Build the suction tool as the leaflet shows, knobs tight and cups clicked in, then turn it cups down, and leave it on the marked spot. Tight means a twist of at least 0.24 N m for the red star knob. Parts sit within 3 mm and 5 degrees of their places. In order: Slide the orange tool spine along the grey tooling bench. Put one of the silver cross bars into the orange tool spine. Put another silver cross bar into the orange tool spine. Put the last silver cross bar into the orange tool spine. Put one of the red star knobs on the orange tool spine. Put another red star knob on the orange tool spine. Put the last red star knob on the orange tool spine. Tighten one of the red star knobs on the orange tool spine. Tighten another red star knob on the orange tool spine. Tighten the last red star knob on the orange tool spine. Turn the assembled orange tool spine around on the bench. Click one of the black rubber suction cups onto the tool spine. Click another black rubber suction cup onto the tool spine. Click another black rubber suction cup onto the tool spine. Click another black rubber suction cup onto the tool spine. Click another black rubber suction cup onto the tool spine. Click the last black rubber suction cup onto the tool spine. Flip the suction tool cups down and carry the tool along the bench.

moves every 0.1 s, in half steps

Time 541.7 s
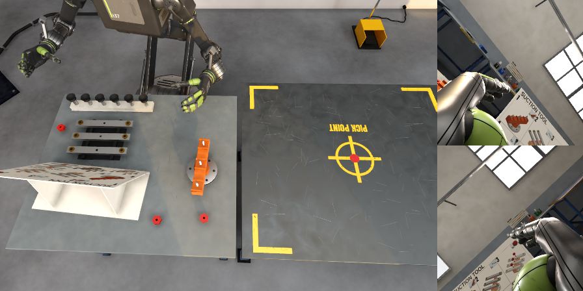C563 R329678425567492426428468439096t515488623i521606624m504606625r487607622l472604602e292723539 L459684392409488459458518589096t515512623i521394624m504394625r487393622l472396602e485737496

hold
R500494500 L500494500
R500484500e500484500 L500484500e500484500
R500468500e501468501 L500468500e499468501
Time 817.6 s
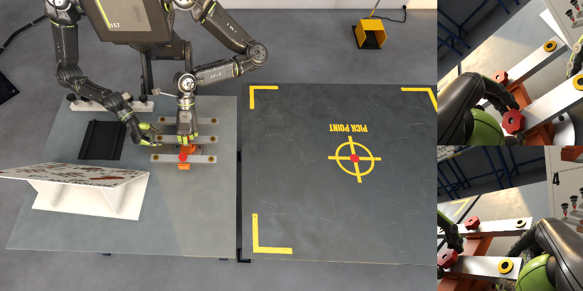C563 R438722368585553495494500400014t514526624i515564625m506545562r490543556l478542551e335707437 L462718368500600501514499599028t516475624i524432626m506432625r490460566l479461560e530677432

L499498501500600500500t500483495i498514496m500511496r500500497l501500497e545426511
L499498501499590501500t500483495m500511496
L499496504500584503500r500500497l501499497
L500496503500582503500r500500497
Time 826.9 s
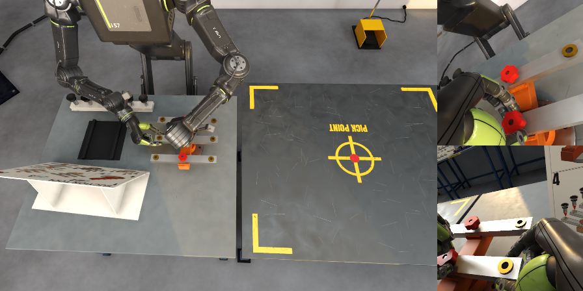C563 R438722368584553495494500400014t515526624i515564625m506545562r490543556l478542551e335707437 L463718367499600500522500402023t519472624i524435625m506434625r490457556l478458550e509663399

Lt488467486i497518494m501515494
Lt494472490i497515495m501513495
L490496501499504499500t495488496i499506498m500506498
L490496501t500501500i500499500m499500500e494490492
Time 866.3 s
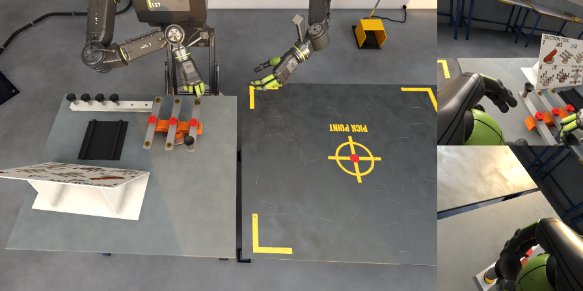C563 R475704412501600495546495412022t514527624i524564625m506564625r490543556l478542551e387669422 L527671399420557518521499598044t515483624i524424625m507424625r490460566l479461560e582636487

R496500499499500504500
R496502496499500504500e506490494
R496504496
R496504499
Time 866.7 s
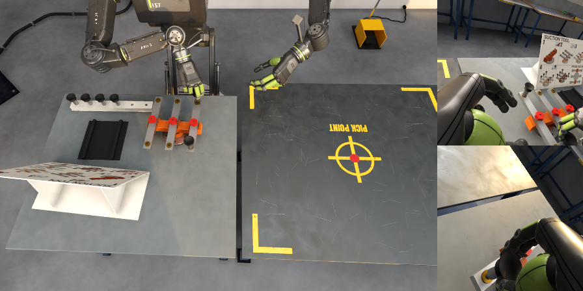C563 R474705411499600495547496412022t514527624i524564625m506564625r490543556l478542551e387668422 L527671399420557518521499598044t515483624i524424625m507424625r490460566l479461560e582636487

R496506499
R496506499
R497506500
R499508501
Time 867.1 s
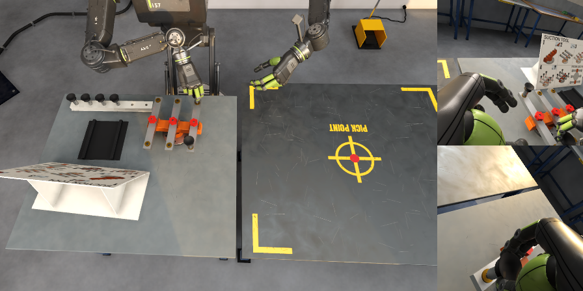C563 R474707411499600495547496412022t514527624i524564625m506564625r490543556l478542551e386669422 L527671399420557518521499598044t515483624i524424625m507424625r490460566l479461560e582636487

R500508503
R500508503
R499508501
R497508503
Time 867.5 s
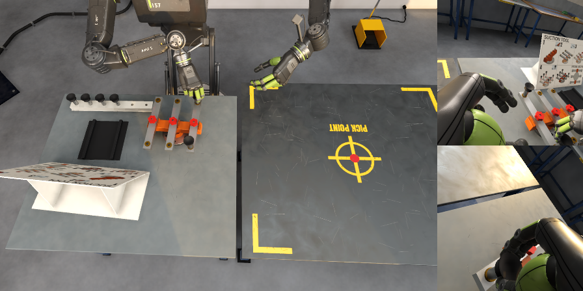C563 R474709411499600494547495412021t514527624i524564625m506564625r490543556l478542551e386670423 L527671399420557518521499598044t515483624i524424625m507424625r490460566l479461560e582636487

R497508503
R497508503t502513497
Rt502515496i498492497m500493497
Rt502517495i498491497m500492497
hold
Rt503517495
R499498501500500500500
hold
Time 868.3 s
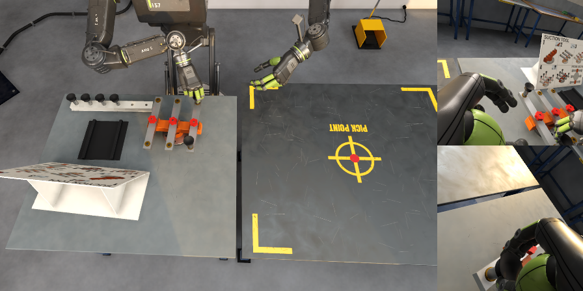C563 R474709411499600494547495412021t514528624i524563624m506563625r490543556l478542551e386670423 L527671399420557518521499598044t515483624i524424625m507424625r490460566l479461560e582636487

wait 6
Rt502512497i499493498m500494498
Rt501504499i500498499m500498499
Rt500499500i500501500m500501500
Rt500497500i500504500m500504500
Rt500495500i500506500m500507500
Rt501483500i500518500m500519500r500500503l500500503
Rt501485501i500516501r500498506l501498505
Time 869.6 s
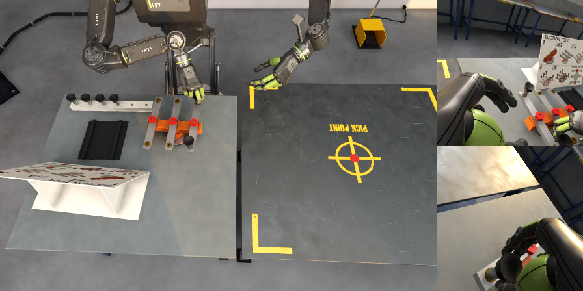C563 R474709411499600494547495412037t514520624i524572625m506572625r490543557l478542552e386670423 L527671399420557518521499598044t515483624i524424625m507424625r490460566l479461560e582636487

Rt501491501i500510501m500510501r500496505l500499503
Rm500502500r500498505l501498505
Rt500501500r500499504
hold
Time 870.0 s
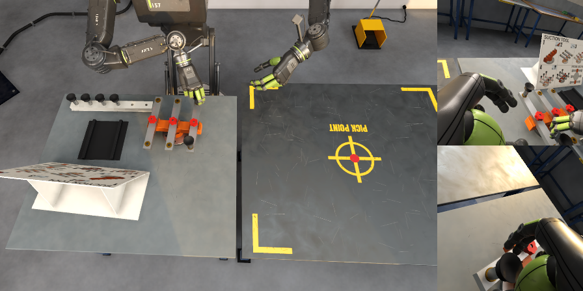C563 R474709411499600494547495412056t515511625i524582626m506582625r490540564l479539558e386670423 L527671399420557518521499598044t515483624i524424625m507424625r490460566l479461560e582636487

Rr500500502l500500502
R497492503
R497476503
R490458501501500499500
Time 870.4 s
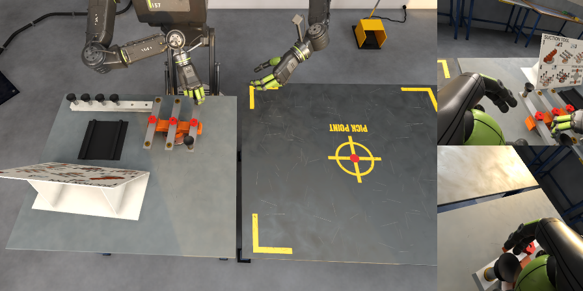C563 R474707411499600494546495412056t515511625i524582626m506582625r490540566l479539560e386669422 L527671399420557518521499598044t515483624i524424625m507424625r490460566l479461560e582636487

R465444499508498491500
R434442493515496484500
R407450489521496479500
R392460489524494476500t500502500i500499500m500499500e363488544
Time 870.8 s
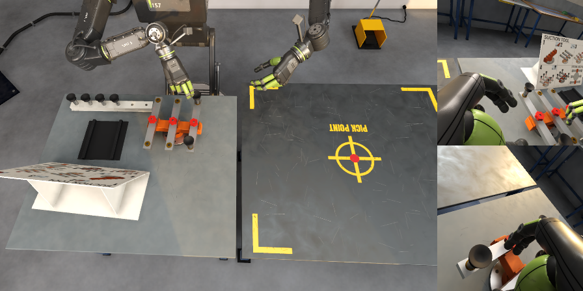C563 R462696409509599504548499412056t515511624i524582626m506582625r490540566l479539560e369667425 L527671399420557518521499598044t515483624i524424625m507424625r490460566l479461560e582636487

R387470489524494476500t500501500i499500500e363486561
R388476493521494479500i499500500e374486573
R387488501515496484500i500501500e387482583
R387502506511496491500i501500500e401482588
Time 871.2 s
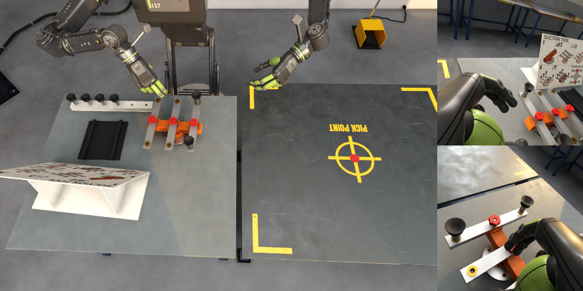C563 R441691408523596519552504415054t515512625i523581626m506581625r490540566l479539560e341663441 L527671399420557518521499598044t515483624i524424625m507424625r490460566l479461560e582636488

R391514513504496499500
R394526519499496504500
R397536525493498510500
R400542527487500513500
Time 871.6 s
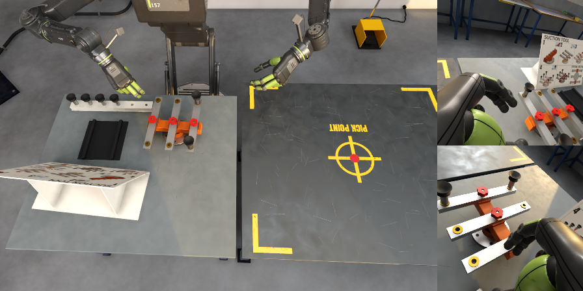C563 R414697412521596519554505416054t515512625i524582626m506581625r490540566l479539560e325659461 L527671399420557518521499598044t515483624i524424625m507424625r490460566l479461560e582636487

R405548530485500516500
R407552532485498518500
R408552533485498518500
R411550533485500518500
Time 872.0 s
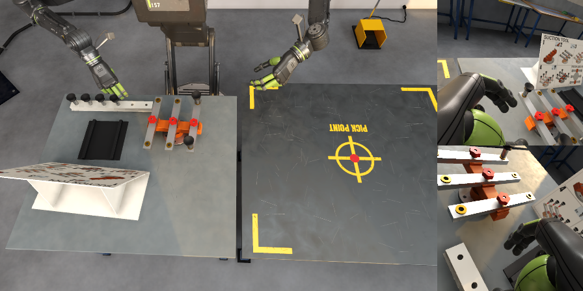C563 R394708418509599508554502416054t515512625i524582626m506581625r490540566l479539560e316650481 L527671399420557518521499598044t515483624i524424625m507424625r490460566l479461560e582636487

R425544527487500516500
R444532520490500513500
R469516509
R492504503499500501500
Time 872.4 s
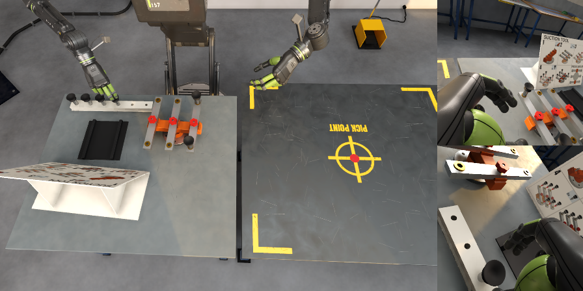C563 R381715422500600500554500416054t515512625i524582626m506581625r490540566l479539560e314643491 L527670399420557518521499598044t515483624i524424625m507424625r490460566l479461560e582636487

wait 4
R500500500
hold
hold
R500504500
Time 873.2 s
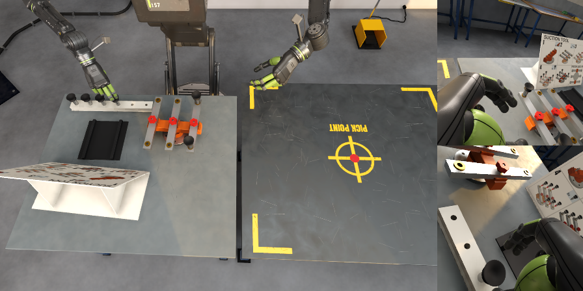C563 R381716422500600500554500416054t515512625i524582626m506581625r490540566l479539560e314643491 L527671399420557518521499598044t515483624i524424625m507424625r490460566l479461560e582636487

R500528500
R499550501
R499550501
R497538500
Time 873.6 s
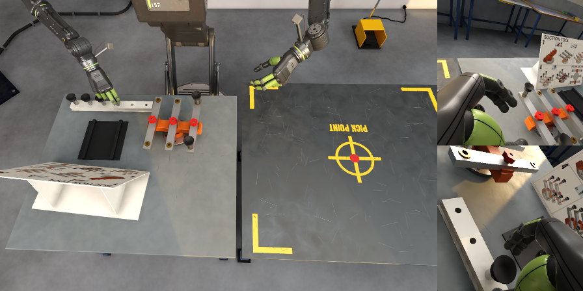C563 R381724422500600500554500416054t515512625i524582626m506581625r490540566l479539560e315647489 L527671399420557518521499598044t515483624i524424625m507424625r490460566l479461560e582636487

R500520500
R499506501
hold
hold
Rt500505500i500495500m500495500
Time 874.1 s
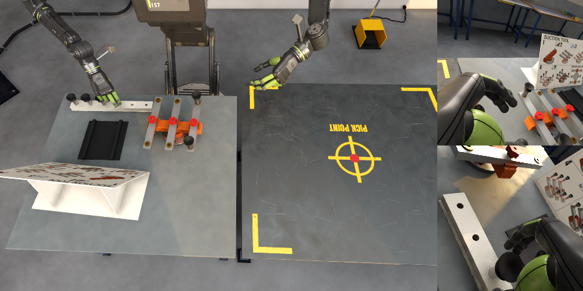C563 R381727422500600500554500416054t515512625i524582626m506581625r490540566l479539560e315648488 L527671399420557518521499598044t515483624i524424625m507424625r490460566l479461560e582636487

hold
Ri500495500m500495500
Rt500504500i500494500m500495500
Rt500504500i500494500m500495500
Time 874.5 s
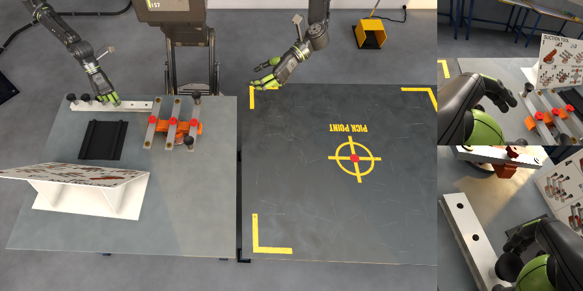C563 R381727422500600500554500416043t515517625i524575626m506575625r490540566l479539560e315648489 L527671399420557518521499598044t515483624i524424625m507424625r490460566l479461560e582636487

Rt500504500i500494500m500495500
Rt500504500i500494500m500495500
Rt500505500i500494500m500496500
Rt500505500i500494500m500495500
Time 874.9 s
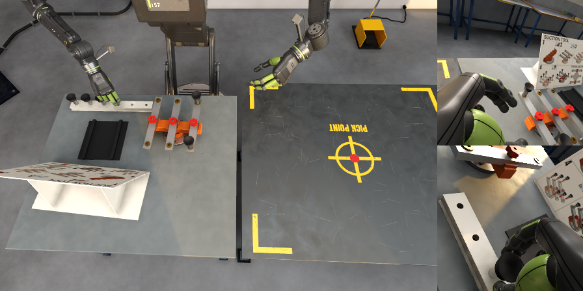C563 R381727422500600500554500416033t515522625i524568626m506570625r490540566l479539560e315648489 L527671399420557518521499598044t515483624i524424625m507424625r490460566l479461560e582636487

Rt500505500i500494500m500496500
Rt500505500i499499500m500496501
Rt500500499m500495500
Rt500504499i499495499m500499499
